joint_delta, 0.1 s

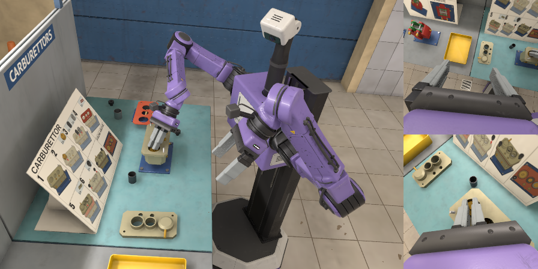R joints 121 35 74 116 65 63 36, 513 5 114, 53 37 -76, 57 -82 0, 11. L joints 146 72 88 95 54 133 -43, 447 396 372, 58 -8 -81, -30 -94 -12, 94. Torso joints 652. Base. Camera 737 890 929, -33 -70 -64, -93 36 8

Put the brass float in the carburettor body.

R495500495505489495510495 B500500500
